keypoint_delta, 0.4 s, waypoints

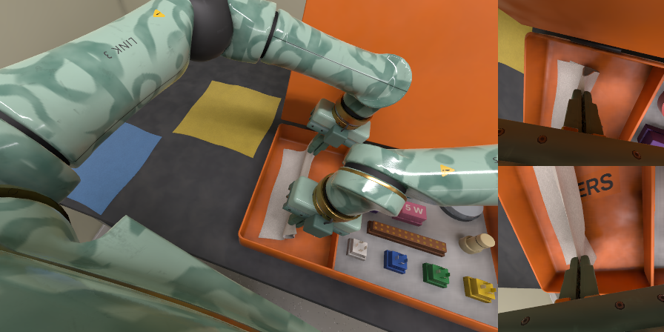R 93 439 155, -26 96 10, 91 28 -32, 2. L 155 440 331, -26 96 9, 90 28 -33, 2. Base. Head 29 57. Camera 514, 0 84 54, 100 0 0

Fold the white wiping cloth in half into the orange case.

R530525489486494506477494509 L530525489476493509485493506 B500500500 E500500
